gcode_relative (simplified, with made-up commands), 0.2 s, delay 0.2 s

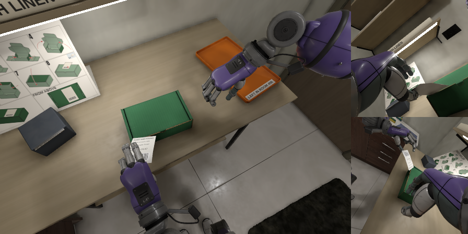R 435 -172 1063, 0 2 -100, 8 100 2, 36, tips 15 22 125, 21 72 126, 4 73 125, -13 73 121. L 377 115 1041, 81 9 -57, -57 -7 -82, 40, tips 15 -18 124, 24 -74 125, 6 -73 125, -10 -40 66. Base. Camera 213 61 1500, 44 -17 -88, -39 -92 -1

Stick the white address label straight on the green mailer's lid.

T1 G91 G1 X0.0 Y0.0 Z0.0 A0.0 B0.0 C0.0 S36.1
T2 G91 G1 X-1.8 Y-0.2 Z-2.5 A0.0 B0.0 C0.0 S26.8
T2 M100 (thumb) 0.1 -2.2 0.0
T2 M100 (index) 0.0 3.3 0.0
T2 M100 (middle) -0.2 3.3 0.0
